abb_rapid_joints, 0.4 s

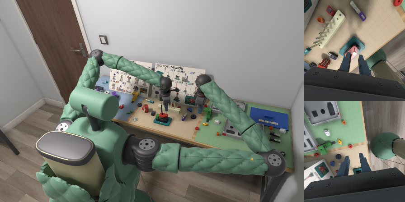R joints 82 81 -59 131 105 -107 -33, 514 -423 216, 0 2 -100, -100 9 0, 30. L joints 115 10 -104 111 110 -75 31, 566 -175 137, 0 4 -100, -90 -43 -2, 25. Torso joints 458. Camera -435 -554 1058, 71 34 -62, 36 -93 -10
T_ROB_R: MoveAbsJ [81.8,81.3,-59.0,131.2,104.9,-106.7,-33.1], vmax, fine, tool0;
T_ROB_R: g_MoveTo 29.6;
T_ROB_L: MoveAbsJ [114.8,10.4,-104.3,111.4,109.6,-74.9,30.6], vmax, fine, tool0;
T_ROB_L: g_MoveTo 25.4;
Set_torso [458.0];

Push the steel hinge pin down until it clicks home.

T_ROB_R: MoveAbsJ [81.4,81.4,-59.3,131.4,103.8,-107.2,-33.5], vmax, fine, tool0;
